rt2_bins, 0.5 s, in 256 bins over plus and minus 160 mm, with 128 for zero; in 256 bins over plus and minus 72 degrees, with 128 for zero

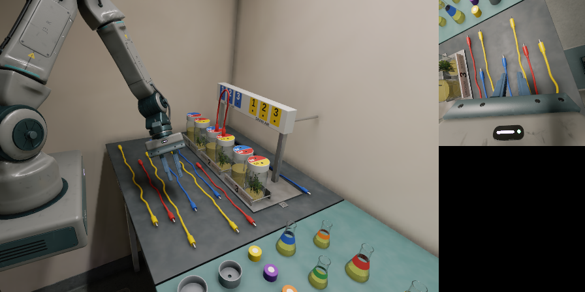R 417 4 90, 12 -53 -84, -97 13 -22, 21. Base. Camera 231 -598 495, 44 79 -43, 89 -46 6

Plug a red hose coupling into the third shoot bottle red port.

0 98 109 108 108 144 139 207 128 128 128
